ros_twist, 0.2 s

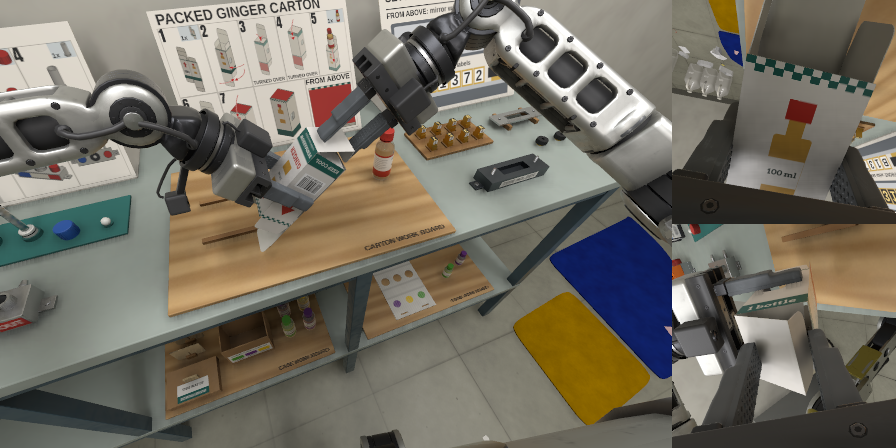R 439 -66 220, -12 77 -62, 10 -61 -78, 36. L 430 -5 154, 11 -70 -71, 99 16 0, 55. Base. Head -9 51. Camera 115 -12 451, 62 -10 -78, -16 -99 0

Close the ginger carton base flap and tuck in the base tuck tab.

right_twist: {linear: {x: 0.000, y: 0.009, z: -0.003}, angular: {x: -0.47, y: -0.07, z: 0.00}}
right_gripper: {position: 0.033}
left_twist: {linear: {x: 0.000, y: 0.000, z: 0.000}, angular: {x: 0.00, y: 0.00, z: 0.00}}
left_gripper: {position: 0.045}
cmd_vel: {linear: {x: 0.000, y: 0.000}, angular: {z: 0.00}}
head: {pan: 0.00, tilt: 0.00}
